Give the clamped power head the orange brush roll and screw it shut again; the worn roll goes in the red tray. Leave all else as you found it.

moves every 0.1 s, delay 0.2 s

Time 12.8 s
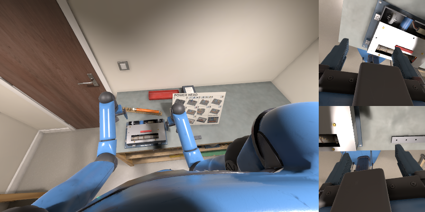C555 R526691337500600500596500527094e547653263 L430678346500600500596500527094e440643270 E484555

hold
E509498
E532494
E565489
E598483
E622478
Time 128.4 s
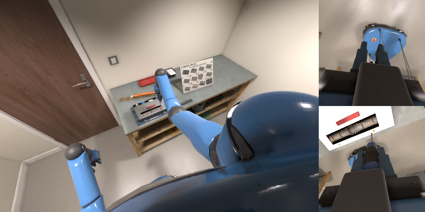C552 R502676408500600500600500509030e524624332 L406692289500600500589500545022e444654222 E473552

R499499500500552500500
R499500500500552500500
R499500500500552500500
R499500499500552500500
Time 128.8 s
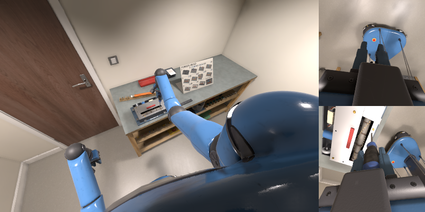C552 R501676409500600500576500435030e524624332 L406692289500600500589500545022e444654222 E473552

R499499499500553500500
R499499499500552500500
R498500500500552500500
R499500500500552500500
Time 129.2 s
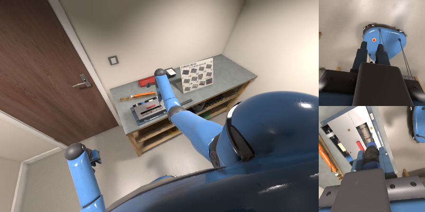C552 R501676408500600499506499400030e523623332 L406692289500600500589500545022e444654222 E473552

R499500500500551500500
R499500500500550500500
R499502500500546500500
R499504499500539500500
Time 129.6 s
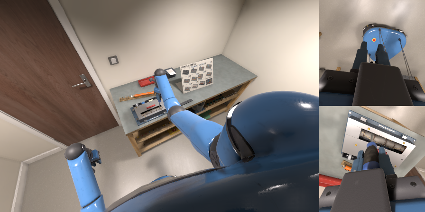C552 R500676408500600499434499425030e523623332 L406692289500600500589500545022e444654222 E473552

R500503499500523500500
R500501499500508500500
hold
hold
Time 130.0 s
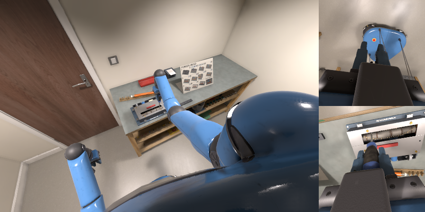C552 R500677408500600499411499454030e523623332 L406692289500600500589500545022e444654222 E473552

R504502500
R508504500
R510505500
R509504500
R505505500
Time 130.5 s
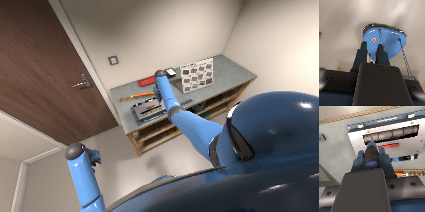C552 R502679408500600499411499454030e524624332 L406692289500600500589500545022e444654222 E473552

R502505500
R500505500
R500505500500497499500
R500505500500477499500
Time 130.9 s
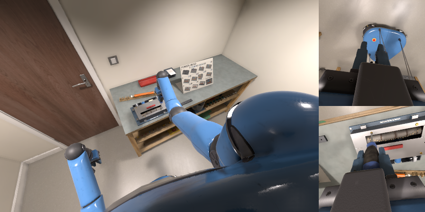C552 R504681409499600500411499454030e525624332 L406692289500600500589500545022e444654222 E473552

R501505500499456500500
R501505500499447500500
R501505500500445500500
R501505500500445500500
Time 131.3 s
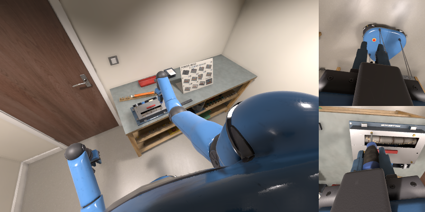C552 R504681409500600500439500420030e525624333 L406692290500600501589500545022e444654223 E473552

R501505500500445499500
R501506501500445499500
R501505501500445499500
R501505501500445500500
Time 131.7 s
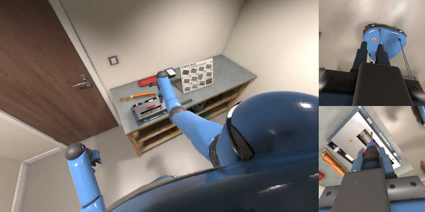C552 R504681409500600500518500402030e525624333 L406692290500600501589500545022e444654223 E473552

R501505501500445500500
R500505501500445499500
R500505501501445499500
R500505501501445500500
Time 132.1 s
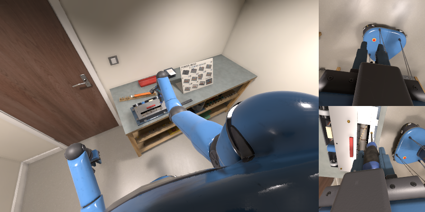C552 R504681410500600500585500447030e525624333 L406692290500600501589500545022e444654223 E473552

R500505501500445500500
R500505501500444500500
R500505500501444500500
R500505500501445500500
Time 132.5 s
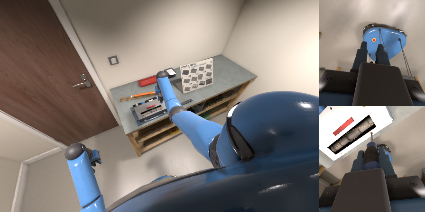C552 R504681410500600500596500528030e525624333 L406692290500600501589500545022e444654223 E473552

R500505500501445500500
R500505500500445500500
R500505500500445500500
R500505500500445500500
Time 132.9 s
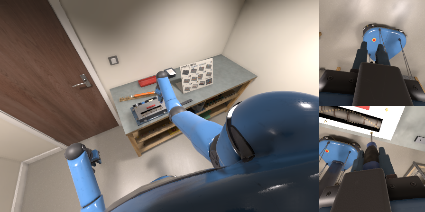C552 R504681409500600500544500590030e525624333 L406692290500600501589500545022e444654223 E473552

R500505500500445500500
R500505500500445500500
R500505500500445500500
R500505499500445500500
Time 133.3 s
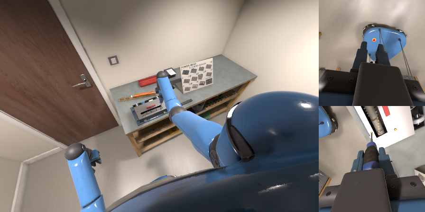C552 R504681409500600500463500593030e525624333 L406692290500600501589500545022e444654223 E473552

R500505499500445500500
R501505500500445500500
R501505500500448500500
R501505500500468500500
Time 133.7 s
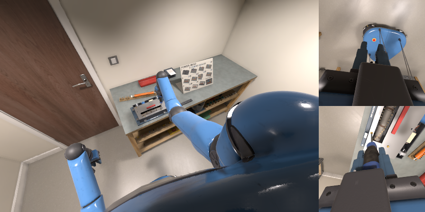C552 R504681409500600500406500535030e525624332 L406692290500600501589500545022e444654223 E473552

R500505500500489500500
hold
hold
R500494500
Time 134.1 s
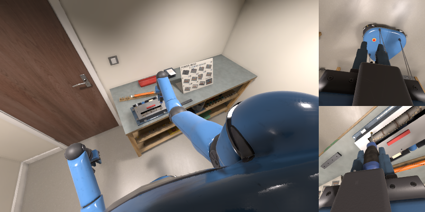C552 R504681409500600500400500496030e525624332 L406692290500600501589500545022e444654223 E473552

R500485500500504500500
R500485500499521500500
R499492499499539500500
R499496499500547500500
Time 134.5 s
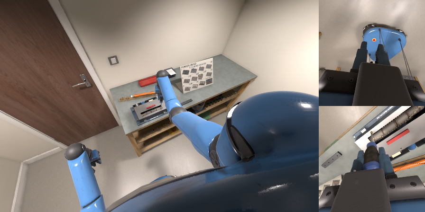C552 R504677408500600500400500503030e525624331 L406692289500600500589500545022e444654222 E473552

R499498499500550500500
R499499500500551500500
R499499500500551500500
R499499500500552500500
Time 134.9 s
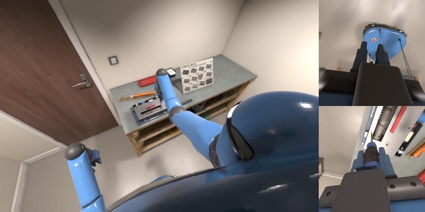C552 R504676409499600499427500569030e525624332 L406692289500600500589500545022e444654222 E473552

R499500500499552500500
R499500500499552500500
R499499500500552499500
R499499499500552499500
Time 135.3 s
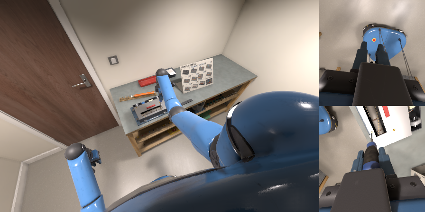C552 R503676408499600499498501600030e524624332 L406692289500600500589500545022e444654222 E473552

R498499499500553500500
R498500500500553500500
R499500500500552500500
R499499500500552500500
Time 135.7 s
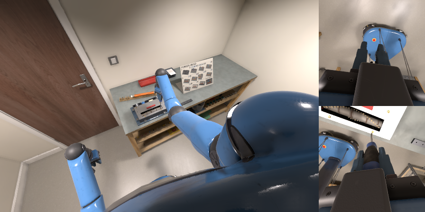C552 R502676408500600500570500571030e524624332 L406692289500600500589500545022e444654222 E473552

R499499499500553500500
R499499499500553500500
R499500499500552500500
R499500500500552500500
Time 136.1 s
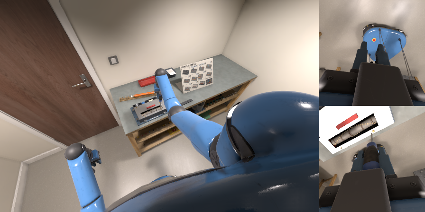C552 R502675408500600499600500499030e524624332 L406692289500600500589500545022e444654222 E473552

R499499500500552500500
R499499500500552500500
R498500500500553500500
R498500499500553500500
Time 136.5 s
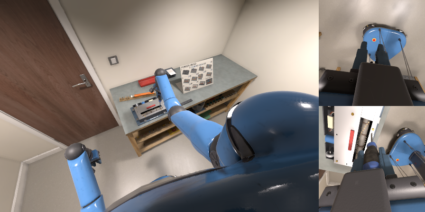C552 R501676408500600499569499428030e524623332 L406692289500600500589500545022e444654222 E473552

R499499499500552500500
R499500500500551500500
R499500500500552500500
R499500500500551500500
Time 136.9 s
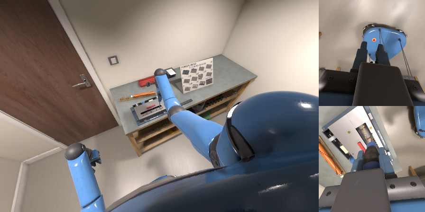C552 R501676408500600499496499400030e523623332 L406692289500600500589500545022e444654222 E473552

R499500500500550499500
R499502500500546499500
R500504499500539500500
R500503499500523500500
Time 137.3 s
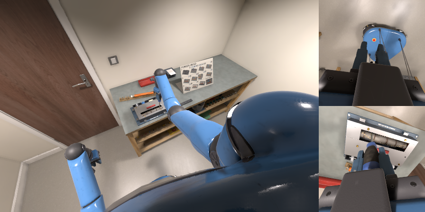C552 R500676409500600499428499431030e523623333 L406692289500600500589500545022e444654222 E473552

R500501500500508500500
hold
hold
hold
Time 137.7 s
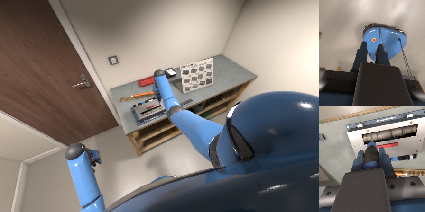C552 R500677409500600499411499454030e523623332 L406692289500600500589500545022e444654222 E473552

hold
R504502499
R508504499
R510505499
R509504500
R505505500
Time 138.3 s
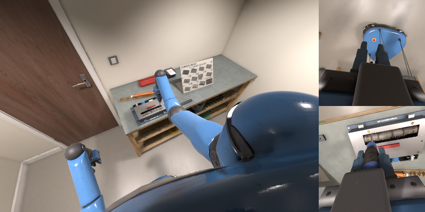C552 R502679408500600499411499454030e524624332 L406692289500600500589500545022e444654222 E473552

R501506500
R500505499
R500506499500497499500
R501506499499477500500
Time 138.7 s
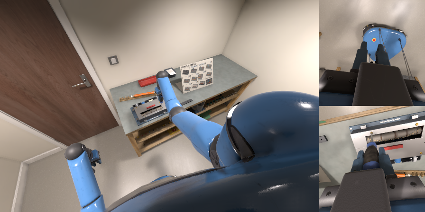C552 R504680409500600500411500454030e525624332 L406692290500600501589500545022e444654222 E473552

R501506500499456500500
R501506500499447500500
R501506500499445499500
R501506500500445499500
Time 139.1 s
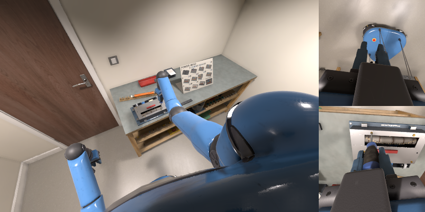C552 R504680409500600500439500420030e525624333 L406692290500600501589500545022e444654223 E473552

R501506500500445499500
R501506500500445499500
R501506501500445499500
R501505501500445499500
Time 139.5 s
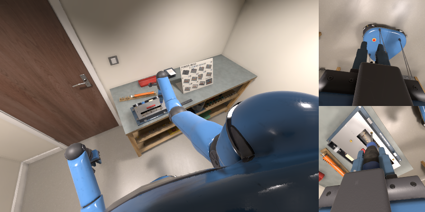C552 R504680409500600500518500402030e525625333 L406692290500600501589500545022e444654223 E473552

R501505501500444499500
R501505501500445499500
R500505501500445499500
R500505501500445499500
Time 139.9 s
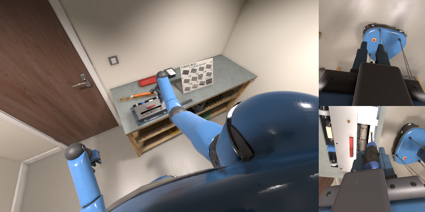C552 R504681409500600500585500448030e525624333 L406692290500600501589500545022e444654223 E473552

R500505501500445500500
R500505500501445500500
R500505500501444500500
R500505500500444500500
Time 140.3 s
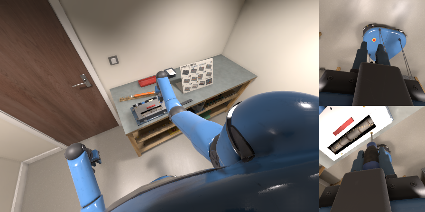C552 R504681409500600500596500527030e525624332 L406692290500600501589500545022e444654223 E473552

R500505500500445500500
R500505500500445500500
R500505500500445500500
R500505500500445500500
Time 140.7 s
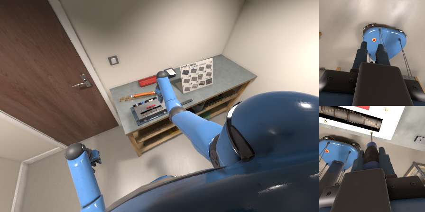C552 R504681409500600500544500590030e525624332 L406692290500600501589500545022e444654223 E473552

R500505499500445500500
R500505499500444500500
R500506499500444500500
R500506499500445500500
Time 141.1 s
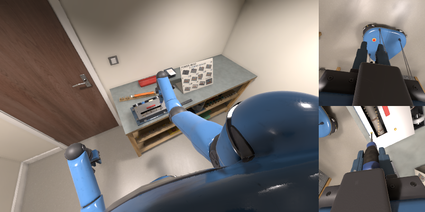C552 R504680409500600500463500593030e525625332 L406692290500600501589500545022e444654223 E473552

R500506499500445500500
R501506500499445500500
R501506500499449500500
R501506499499468500500
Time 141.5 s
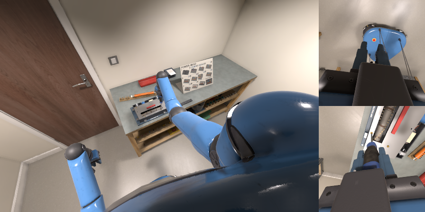C552 R504680409500600500406500535030e525624333 L406692290500600501589500545022e444654223 E473552

R500506499500488500500
hold
hold
R500500500
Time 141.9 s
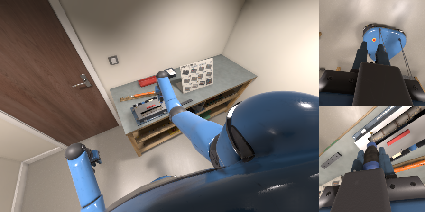C552 R504680409500600500400500496030e525625332 L406692290500600501589500545022e444654223 E473552

R500494500499504500500
R500493500499524500500
R500496500500545500500
R500498499500555500500
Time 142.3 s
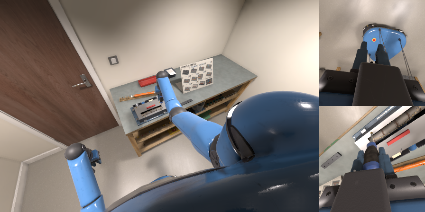C552 R504679408500600499400500504030e525625331 L406692289500600500589500545022e444654222 E473552

R500498499500557500500
R500499500500556500500
R499500501500556500500
R499500501500557500500
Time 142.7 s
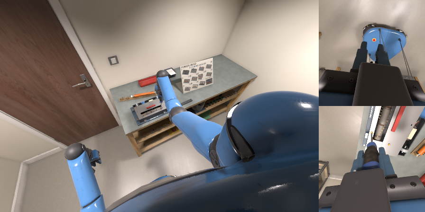C552 R504679409499600500435500576030e525625332 L406692289500600500589500545022e444654222 E473552

R500500501500557500500
R500499500500557500500
R501499500500557500500
R501499500500557500500
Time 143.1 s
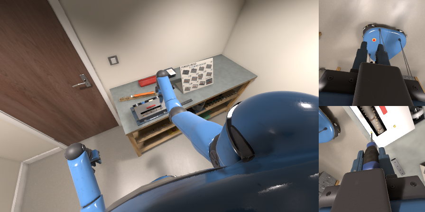C552 R504679409500600500516500599030e525625331 L406692289500600500589500545022e444654222 E473552

R500499500500557501500
R500499500500557500500
R501500500500557500500
R501500500500557500500
